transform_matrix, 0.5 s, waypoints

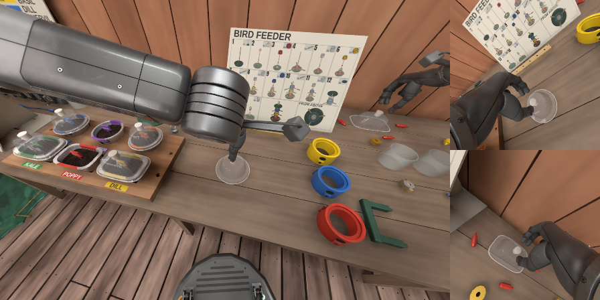R 608 -605 91, -1 1 -100, 98 -20 -1, 32, tips 15 23 125, 23 70 125, 6 70 125, -10 41 66, -22 39 59. L 420 -45 93, 0 0 -100, -96 27 0, 32, tips 15 -24 125, 24 -70 126, 6 -70 125, -10 -40 66, -21 -39 60. Base. Camera 176 -7 395, 63 -3 -77, -4 -100 1
right matrix: 0.196 0.981 -0.006 0.608 0.981 -0.196 0.010 -0.605 0.009 -0.007 -1.000 0.091; gripper: 0.032; thumb: 0.015 0.023 0.125; index: 0.023 0.070 0.125; middle: 0.006 0.070 0.125; ring: -0.010 0.041 0.066; little: -0.022 0.039 0.059
left matrix: -0.267 -0.964 -0.002 0.420 -0.964 0.267 0.003 -0.045 -0.003 0.003 -1.000 0.093; gripper: 0.032; thumb: 0.015 -0.024 0.125; index: 0.024 -0.070 0.126; middle: 0.006 -0.070 0.125; ring: -0.010 -0.040 0.066; little: -0.021 -0.039 0.060
base: 0.000 0.000 0.000

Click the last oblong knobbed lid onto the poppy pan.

right matrix: 0.197 0.980 0.001 0.610 0.980 -0.197 0.003 -0.605 0.004 0.000 -1.000 0.091; thumb: 0.015 0.023 0.124; middle: 0.006 0.071 0.125; little: -0.021 0.039 0.059
left matrix: -0.281 -0.960 -0.001 0.419 -0.960 0.281 0.000 -0.045 0.000 0.001 -1.000 0.094; thumb: 0.015 -0.023 0.125; middle: 0.006 -0.069 0.125; little: -0.021 -0.039 0.059
